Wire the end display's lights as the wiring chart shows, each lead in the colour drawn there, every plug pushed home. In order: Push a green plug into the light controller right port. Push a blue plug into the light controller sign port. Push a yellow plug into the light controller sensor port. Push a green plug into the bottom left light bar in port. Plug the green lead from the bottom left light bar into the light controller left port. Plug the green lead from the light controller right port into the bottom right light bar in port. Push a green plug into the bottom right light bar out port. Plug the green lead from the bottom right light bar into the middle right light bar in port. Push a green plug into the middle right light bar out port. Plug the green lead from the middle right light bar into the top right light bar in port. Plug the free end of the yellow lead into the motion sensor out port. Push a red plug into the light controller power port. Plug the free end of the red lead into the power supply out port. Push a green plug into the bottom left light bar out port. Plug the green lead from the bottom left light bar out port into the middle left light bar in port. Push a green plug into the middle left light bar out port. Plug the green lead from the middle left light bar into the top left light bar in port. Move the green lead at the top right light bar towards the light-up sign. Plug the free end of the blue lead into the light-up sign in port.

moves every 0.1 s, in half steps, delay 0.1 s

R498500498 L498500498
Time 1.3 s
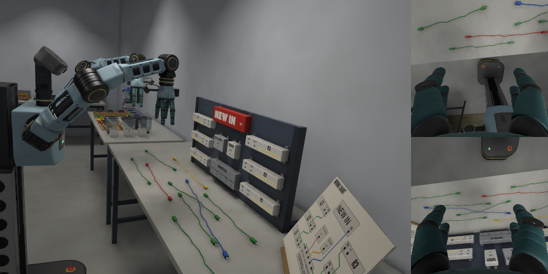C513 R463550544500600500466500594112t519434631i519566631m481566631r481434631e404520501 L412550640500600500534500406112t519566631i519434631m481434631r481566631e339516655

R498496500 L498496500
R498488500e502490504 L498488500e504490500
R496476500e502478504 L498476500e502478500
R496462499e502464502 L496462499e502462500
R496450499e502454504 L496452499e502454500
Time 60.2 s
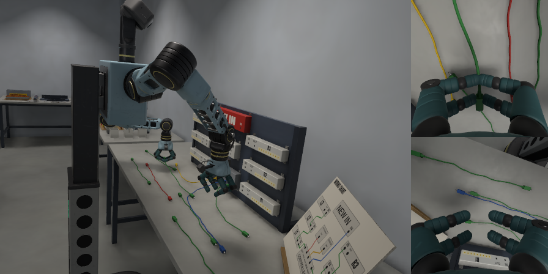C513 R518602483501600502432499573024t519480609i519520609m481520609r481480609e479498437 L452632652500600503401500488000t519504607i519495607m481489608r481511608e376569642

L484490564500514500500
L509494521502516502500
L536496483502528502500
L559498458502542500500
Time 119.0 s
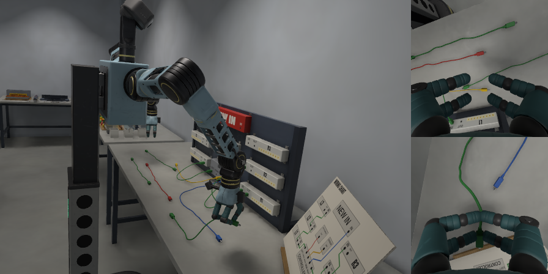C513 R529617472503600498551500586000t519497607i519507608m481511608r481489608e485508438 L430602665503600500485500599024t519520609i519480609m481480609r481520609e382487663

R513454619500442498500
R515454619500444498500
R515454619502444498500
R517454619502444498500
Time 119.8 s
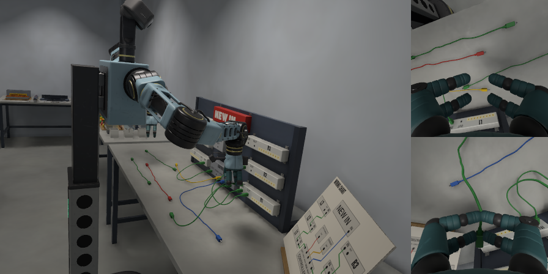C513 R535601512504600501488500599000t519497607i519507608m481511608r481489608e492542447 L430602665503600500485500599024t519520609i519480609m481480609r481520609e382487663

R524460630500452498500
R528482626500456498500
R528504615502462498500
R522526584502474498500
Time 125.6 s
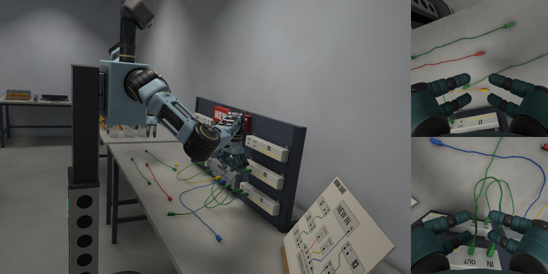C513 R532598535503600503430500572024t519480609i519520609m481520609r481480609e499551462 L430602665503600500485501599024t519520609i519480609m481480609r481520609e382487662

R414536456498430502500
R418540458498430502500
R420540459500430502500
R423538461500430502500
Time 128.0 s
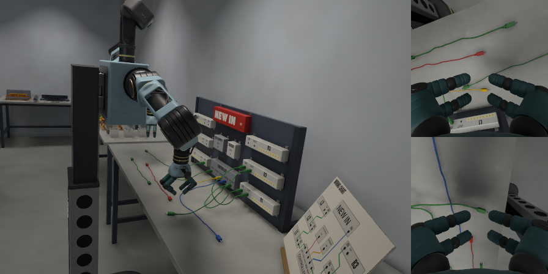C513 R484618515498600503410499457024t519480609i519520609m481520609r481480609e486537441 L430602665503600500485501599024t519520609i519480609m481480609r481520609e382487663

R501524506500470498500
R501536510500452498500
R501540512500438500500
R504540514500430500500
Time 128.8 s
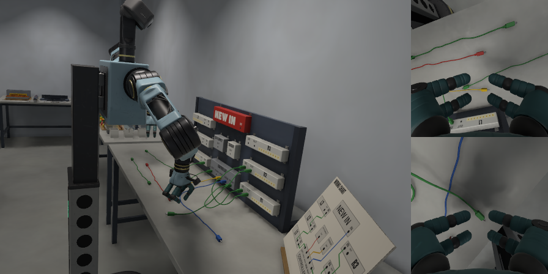C513 R485630519498600501451500413024t519480609i519520609m481520609r481480609e487548447 L430602665503600500485501599024t519520609i519480609m481480609r481520609e382487663

R500534514500448500500
R497524508502468500500
R497512504502484500500
hold
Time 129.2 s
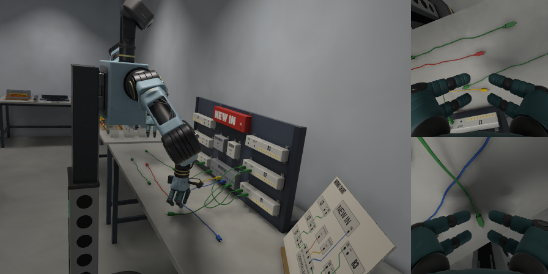C513 R485635521497600500477500403024t519480609i519520609m481520609r481480609e487551450 L430602665503600500485501599024t519520609i519480609m481480609r481520609e382487663

hold
hold
R500514498
R502528498
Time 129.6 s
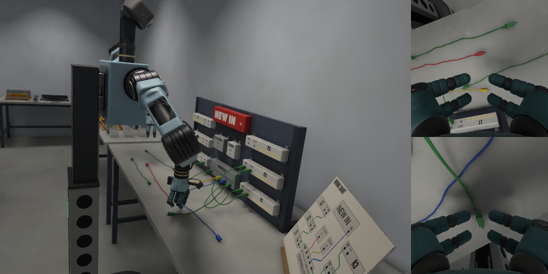C513 R485636521497600501478500402024t519480609i519520609m481520609r481480609e487552450 L430602665503600500485501599024t519520609i519480609m481480609r481520609e382487663

R500542498500498498500
R500548498
R500544498
R500536498
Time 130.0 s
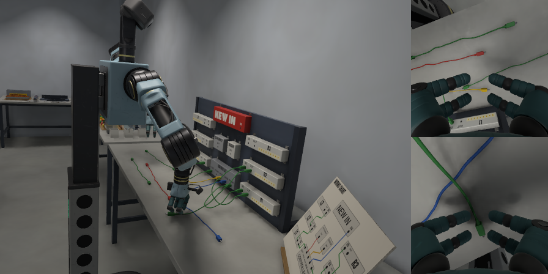C513 R485643521498600500479500402024t519480609i519520609m481520609r481480609e487555452 L430602665503600500485501599024t519520609i519480609m481480609r481520609e382487663

R500526498
R498518498
hold
hold
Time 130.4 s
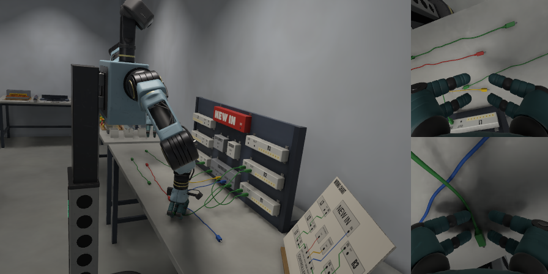C513 R485647521498600500479500402024t519480609i519520609m481520609r481480609e486556453 L430602665503600500485501599024t519520609i519480609m481480609r481520609e382487663

hold
Rt500505500i500495500m500495500r500505500
hold
Rm500495500r500505500
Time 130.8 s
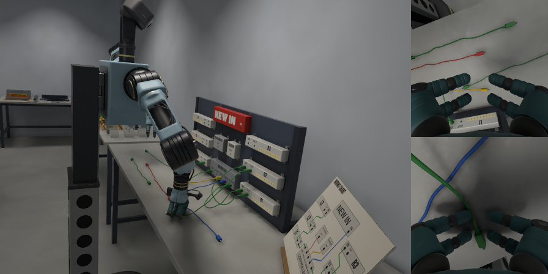C513 R485647521498600500479500402018t519484609i519517609m481517609r481482609e486556453 L430602665503600500485501599024t519520609i519480609m481480609r481520609e382487663

Rt500505500i500495500m500495500r500505500
Rt500505500i500495500m500495500r500505500
Rm500495500r500505500
Rt500505500i500495500m500500499r500499500
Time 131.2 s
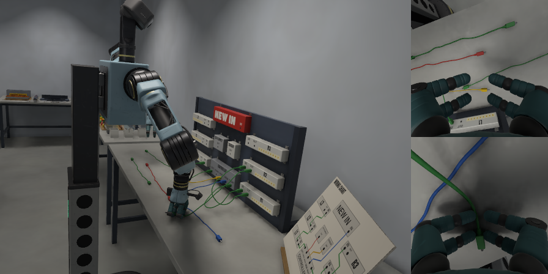C513 R485647521498600500479500402007t519489609i519512609m481513610r481487610e486556453 L430602665503600500485501599024t519520609i519480609m481480609r481520609e382487663

Rt500505500i500495500m500501499r500499499
Ri500495500r500499499
Rt500505501i500495501
Rt500505500i500495500
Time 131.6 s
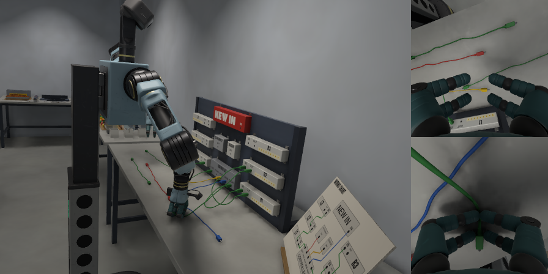C513 R485647521498600500479500402000t519494609i519508609m481514609r481486609e486556453 L430602665503600500485501599024t519520609i519480609m481480609r481520609e382487663

Rt500505500i500495500
Rt500505499i500494499
Rt500501499
Rt500505496i500493495m500495497r500505497
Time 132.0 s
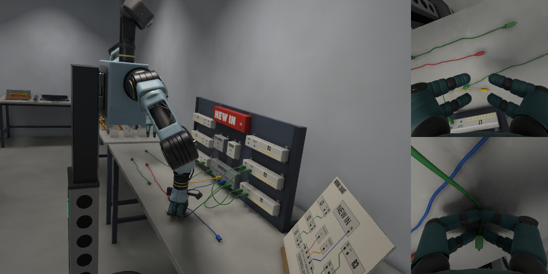C513 R485647521499600500479500402000t519495611i519507611m481514609r481486609e486556453 L430602665503600500485501599024t519520609i519480609m481480609r481520609e382487663

Rt500511489i500484485m500485489r500515489
Rt500516484i500478476m500479481r500521481
Rt500517482i500477473m500479479r500521479
Rt500516483i500477474m500480480r500520480
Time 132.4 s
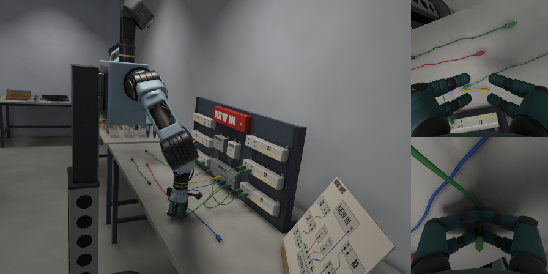C513 R485647521498600500479500402000t519495609i519506610m481511607r481489607e486556453 L430602665503600500485501599024t519520609i519480609m481480609r481520609e382487663

R500488500
R502470500500502502500r500520481
R508440501500516502500
R514418502500530502500
R527406507500548500500
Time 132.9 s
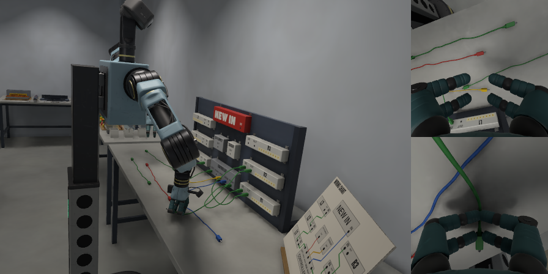C513 R487639521498600501472500404000t519495609i519506610m481511607r481489607e487553451 L430602665503600500485501599024t519520609i519480609m481480609r481520609e382487663

R535406510500560500500
R544412515500568500500
R546420516500572500500
R547428518500574502500
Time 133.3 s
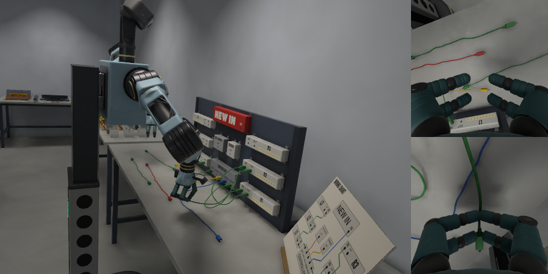C513 R492626523498600501444500417000t519495609i519506610m481511607r481489607e489548449 L430602665503600500485501599024t519520609i519480609m481480609r481520609e382487663

R547434518502574502500
R547438518502574500500
R545440521500574500500
R541440521500574500500
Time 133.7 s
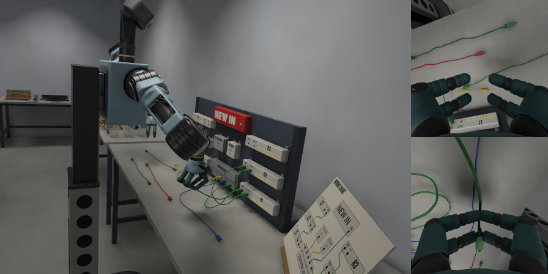C513 R500614526499600503414501448000t519495609i519506610m481511607r481489607e492547450 L430602665503600500485501599024t519520609i519480609m481480609r481520609e382487663

R539440521500574500500
R539442523502574500500
R539442523502574500500
R539442525502574500500
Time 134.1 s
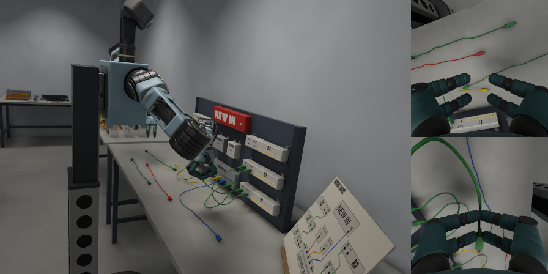C513 R507604530500600504401501489000t519495609i519506610m481511607r481489607e494548453 L430602665503600500485501599024t519520609i519480609m481480609r481520609e382487663

R537440526502574500500
R538440528500572500500
R540438529500572500500
R544436531500572500500e534504548
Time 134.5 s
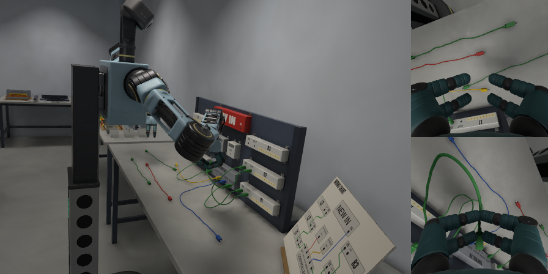C513 R514594535502600504405500532000t519495609i519506610m481511607r481489607e498551460 L430602665503600500485501599024t519520609i519480609m481480609r481520609e382487662

R546436533502574500500e544482547
R551436536502572498500e550468546
R557436539502572498500e554454550
R568440544502568500500e553450556
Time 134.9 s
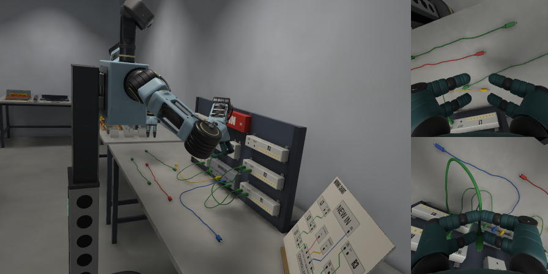C513 R522584541503600503427500568000t519495609i519506610m481511607r481489607e506547468 L430602665503600500485501599024t519520609i519480609m481480609r481520609e382487662

R574448547502564500500t500516484e551444556
R570464542500546500500e539458552
R556478531500528498500e525474541
R534490516
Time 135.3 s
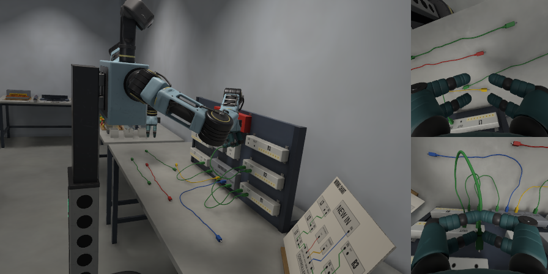C513 R534576548504600502453500588000t519495609i519506610m481511607r481489607e513540477 L430602665503600500485501599024t519520609i519480609m481480609r481520609e382486662

R515498506502504498500
hold
hold
hold
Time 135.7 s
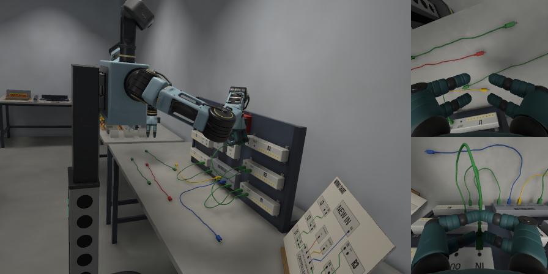C513 R538575550505600502456500590000t519495609i519506610m481511607r481489607e514539478 L430602665503600500485501599024t519520609i519480609m481480609r481520609e382486662

hold
R506500501499498504500
R515502504495498509500e511486521
R517502506495498509500e510484519
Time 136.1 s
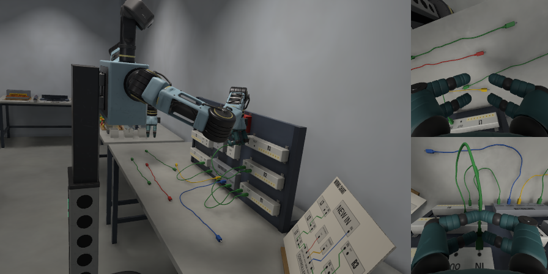C513 R539575551503600501456500590000t519495609i519506610m481511607r481489607e514539479 L430602665503600500485501599024t519520609i519480609m481480609r481520609e382486662

R517500506e510482515
R515498504
R513498504
R513496504
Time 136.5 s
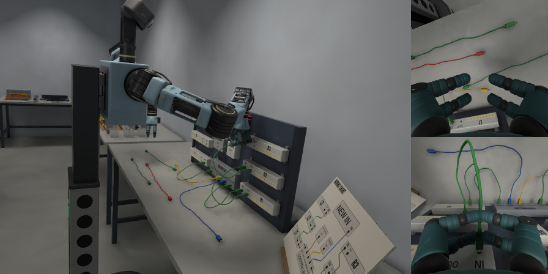C513 R542576552500600500455500589000t519495609i519506610m481511607r481489607e515536481 L430602665503600500485501599024t519520609i519480609m481480609r481520609e382486662

R513496504
R515496504
R517498506
R519500508
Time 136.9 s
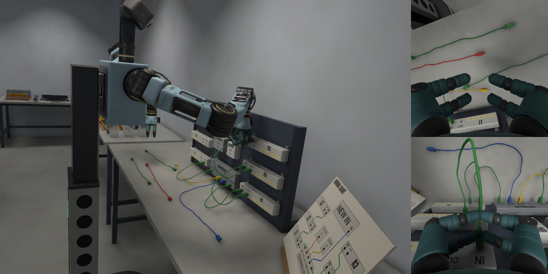C513 R543575552501600500455500589000t519495609i519506610m481511607r481489607e516536483 L430602665503600500485501599024t519520609i519480609m481480609r481520609e382487662

R519500508
hold
hold
R508504501500500502500
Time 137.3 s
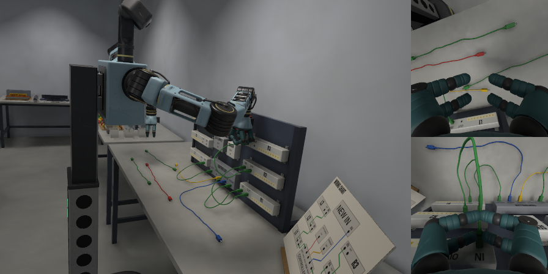C513 R544575553501600500455500589000t519495609i519506610m481511607r481489607e516536484 L429602665503600500485500599024t519520609i519480609m481480609r481520609e382487662

R504506500
R502506498
Rm500480481
hold
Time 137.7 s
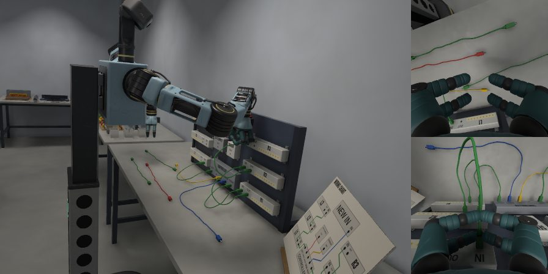C513 R544575553501600500455500589000t519495609i519506610m481511607r481489607e516536483 L430602665503600500485501599024t519520609i519480609m481480609r481520609e382487662

hold
Ri500478475
Rt500510489i500484483m500486487r500514487
Rt500496496i500500494m500498497r500502497
Rt500486499i500512499m500508501r500492501
Rt500485500i500515500m500509502r500491502
Rm500510503r500490503
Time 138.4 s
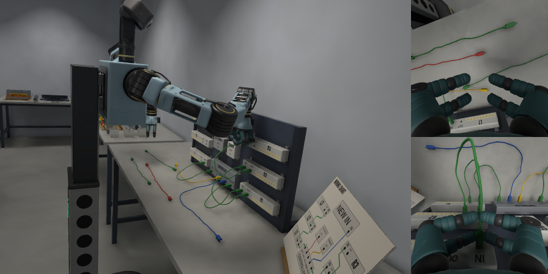C513 R544576553500600500455500589012t519485608i519513608m481516607r481484607e516536483 L430602665503600500485501599024t519520609i519480609m481480609r481520609e382487662

Rt500495501i500507501m500506502r500495502
Rm500502501
R496494497r500501500 L498500496
R491484493m500499500r500501500 L510508499500490500500
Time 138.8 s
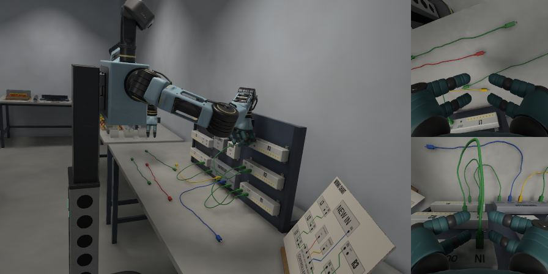C513 R544575553500600500455500589024t519480609i519520609m481521609r481479609e516536483 L430602665503600500485501599024t519520609i519480609m481480609r481520609e382486662

R486472484 L524518501500478500500
R476468451500496500500e494472448 L541532503500460500500
R468476417500494500500e481470414 L551540502502444500500
R466506385500490500500e464474386 L556542499502434500500
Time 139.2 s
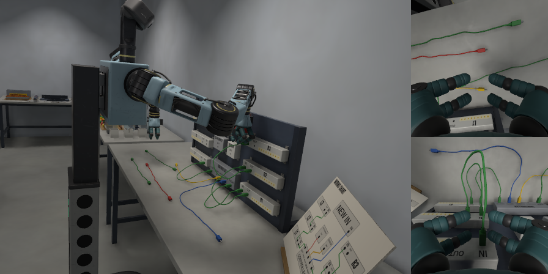C513 R541571547501600500454500589024t519480609i519520609m481520609r481480609e515533476 L436607666502600500467501594024t519520609i519480609m481480609r481520609e382496666

R468536369500486500500 L556542499502428500500
R469558365500482500500 L555540503502426500500e446714488
R465566365500482502500 L551540506502424500500e455726465
R458566368500480500500 L551538506502424500500e486702453
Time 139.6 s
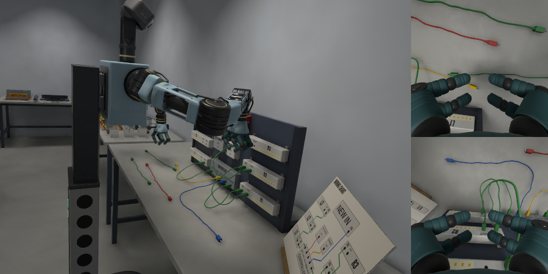C513 R536579525501600501446500584024t519480609i519520609m481520609r481480609e504530455 L446614666501600501431500572024t519520609i519480609m481480609r481520609e375527667

R452564369500480500500 L555538501502426500500
R446564372500480500500 L559540501502428500500
R444564372500482500500 L563540502502428500500
R444566376500484500500 L563540506502428500500
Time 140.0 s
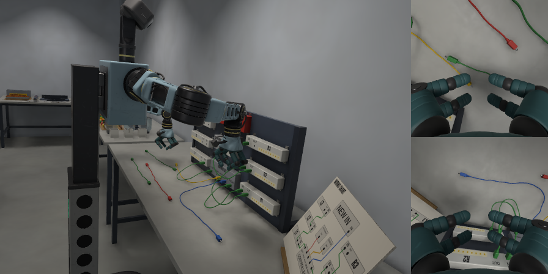C513 R527590504502600502437500577024t519480609i519520609m481520609r481480609e488519439 L455621667500600502407499537024t519520609i519480609m481480609r481520609e380550660

R447566380500486500500 L563544508504428500500
R455558397 L564550510504428500500
R466544420 L562556513502432498500
R480526452 L550554510502450498500
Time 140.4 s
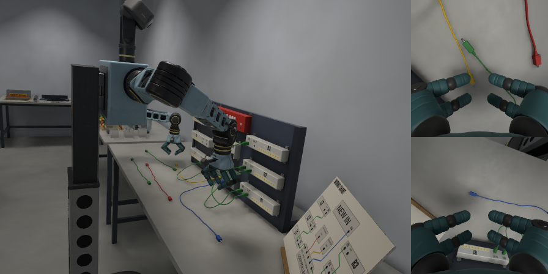C513 R519600486502600502432500573024t519480609i519520609m481520609r481480609e476508434 L465629669499600502400499495024t519520609i519480609m481480609r481520609e392562654

R491512477 L533548506502470498500
L517532504
hold
hold
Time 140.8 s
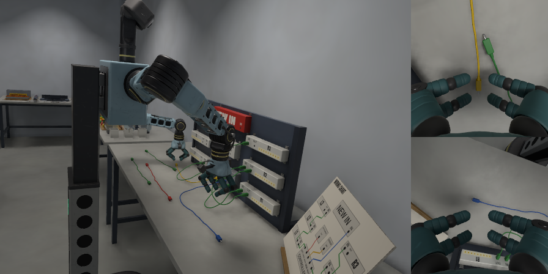C513 R519602483502600502432500573024t519480609i519520609m481520609r481480609e475506433 L470635670499600502402499482024t519520609i519480609m481480609r481520609e397566651

hold
hold
hold
hold
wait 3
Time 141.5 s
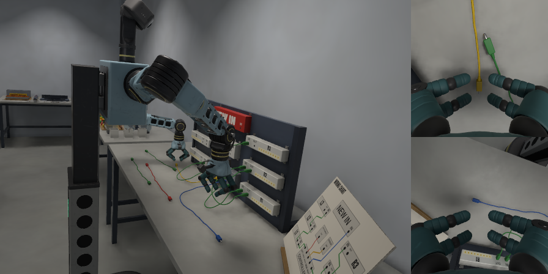C513 R519602483501600502432500573024t519480609i519520609m481520609r481480609e475506433 L470636670499600503402500482024t519520609i519480609m481480609r481520609e397566651

L498514502
L498530502
L500544502
L498548502
L498542502
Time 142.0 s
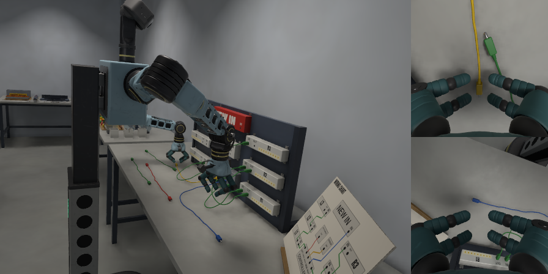C513 R519602483501600502432500573024t519480609i519520609m481520609r481480609e475506433 L470641670499600503402500483024t519520609i519480609m481480609r481520609e399567650

L498536500
L498526500
L500518498
hold
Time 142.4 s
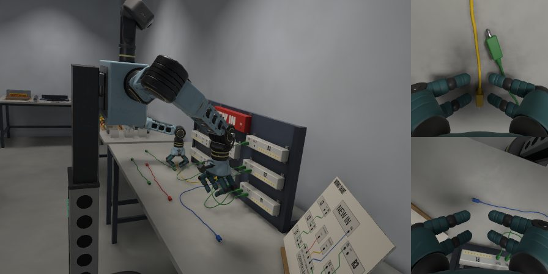C513 R519602483501600502432500573024t519480609i519520609m481520609r481480609e475506433 L470647670499600503402500483024t519520609i519480609m481480609r481520609e400569648

hold
R498500502 L498502500i500500501
hold
hold
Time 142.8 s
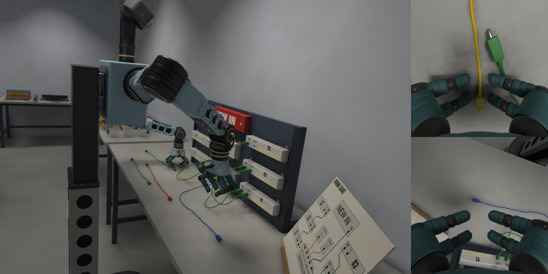C513 R519602483501600502432500573024t519480609i519520609m481520609r481480609e475507433 L470647670499600503402500483024t519520609i519480608m481480609r481520609e401569648

R498498500 Lt500500501
Lt500496501i500504501m500505500r500495500
hold
Lt500495500i500505500m500505500r500495500
Lt500495500i500505500m500505500r500495500
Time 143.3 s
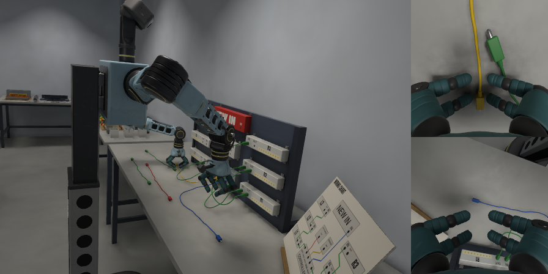C513 R519602483501600502432500573024t519480609i519520609m481520609r481480609e475507433 L470647670499600502402500483017t519517609i519483609m481483609r481517609e400569648

Lt500495500i500505500m500505500r500495500
Lt500495500m500505500r500495500
Lt500496501i500504501m500501500r500499500
Lt500496501i500504501m500499500r500501500
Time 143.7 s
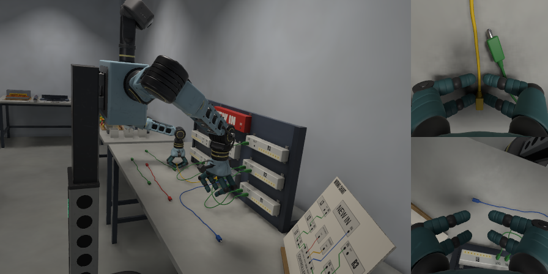C513 R519602483501600502432500573024t519480609i519520609m481520609r481480609e475506433 L470647670499600503402500483006t519511608i519488608m481487609r481513609e400569648

Lt500495501i500504501
Lt500495500i500505500
Lt500495500i500505500
Lt500495500i500505500
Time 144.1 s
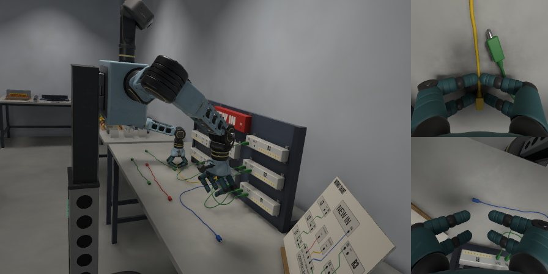C513 R519602483501600502432500573024t519480609i519520609m481520609r481480609e475506433 L470647670499600503402500483000t519506610i519491609m481486609r481514610e400569648

Lt500497497i500505496m500506496r500494496
Lt500491491i500514487m500516488r500484488
Lt500486485i500521478m500522480r500478480
Lt500485485i500522477m500522479r500478479
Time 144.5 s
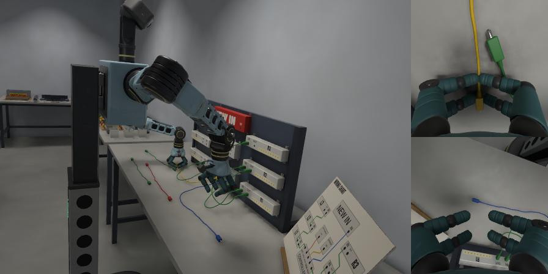C513 R519602483501600502432500573024t519480609i519520609m481520609r481480609e475507433 L470647670499600502402500483000t519505608i519493608m481488608r481512608e401569648

L498492500i500521479
L498476498t500486487
L496452486
L496424466
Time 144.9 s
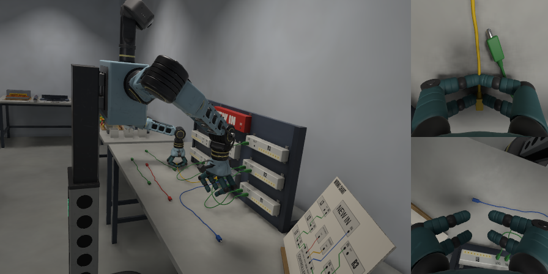C513 R519602483501600502432500573024t519480609i519520609m481520609r481480609e475506433 L470644670499600503402500482000t519504607i519494607m481489608r481511608e399568649

L494412434500506500500
L490412402500514500500
L483426375500522500500
L474444358498530500500
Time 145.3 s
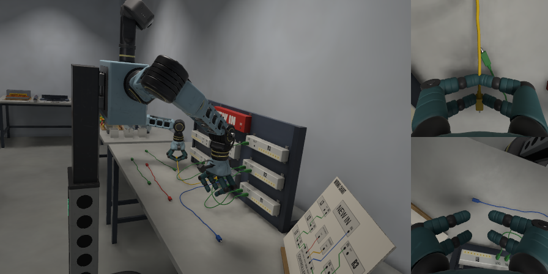C513 R519602483501600502432500573024t519480609i519520609m481520609r481480609e475506433 L469632659500600504401500487000t519504607i519494607m481489608r481511608e393566650

L466460351498534502500
L459472348498538502500
L453478351498540502500
L451482351498544500500
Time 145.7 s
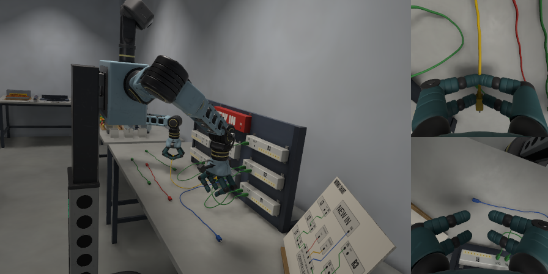C513 R519602483501600502432500573024t519480609i519520609m481520609r481480609e475507433 L464625634500600504400500506000t519504607i519494607m481489608r481511608e388568648

L456478352498544500500
L464470353498546500500
L489460358500546500500
L518452369500548500500
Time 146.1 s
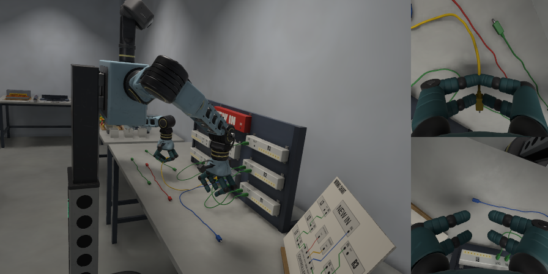C513 R519602483501600502432500573024t519480609i519520609m481520609r481480609e475507433 L457621610501600504405500532000t519504607i519494607m481489608r481511608e390572643

L552446385500548500500
L581446403498548500500
L603448421498548500500e647510454
L617450437500546500500e658478476
